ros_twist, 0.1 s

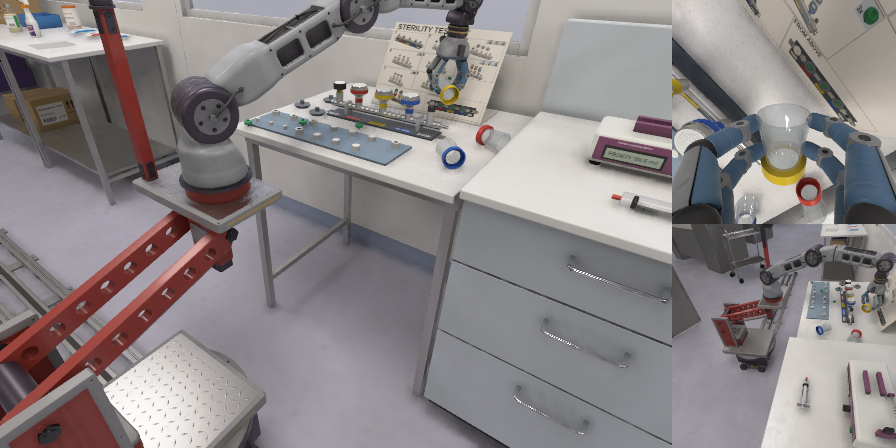R 999 -276 981, -1 7 -100, 77 -63 -5, 49, tips 19 -32 146, 18 33 146, -18 28 146, -18 -29 146. Base. Camera -240 -769 1316, 67 50 -55, 60 -80 0

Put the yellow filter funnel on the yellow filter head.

twist: {linear: {x: -0.119, y: 0.172, z: 0.154}, angular: {x: 1.28, y: -0.08, z: 0.38}}
gripper: {position: 0.034}
thumb: {thumb_x: 0.000, thumb_y: 0.000, thumb_z: 0.000}
index: {index_x: 0.000, index_y: 0.000, index_z: 0.000}
middle: {middle_x: 0.000, middle_y: 0.000, middle_z: 0.000}
ring: {ring_x: 0.000, ring_y: 0.000, ring_z: 0.000}
cmd_vel: {linear: {x: 0.000, y: 0.000}, angular: {z: 0.00}}
